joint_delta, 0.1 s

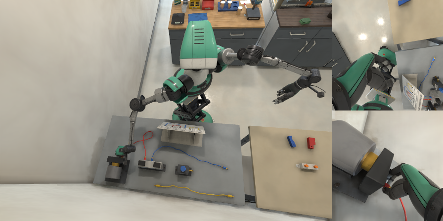R joints 119 130 -125 78 30 -75 106, 10 -809 55, -2 -14 -99, -72 -69 11, 9, tips 14 33 124, 25 57 125, 6 57 125, -10 43 56, -22 42 51. L joints 137 -5 147 62 -140 -100 48, 506 231 408, -30 -82 -49, -8 -49 87, 29, tips 15 -25 125, 24 -69 126, 7 -69 126, -10 -40 66, -21 -39 59. Torso joints 356. Base. Camera 500 -535 1355, -39 18 -90, 62 78 -11

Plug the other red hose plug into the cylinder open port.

R504493497494502502499491t506532485i495482492m499486493r500500500l501499501 L498501500498500499501499t500500500i500500500r500500500l500500500 B500500500
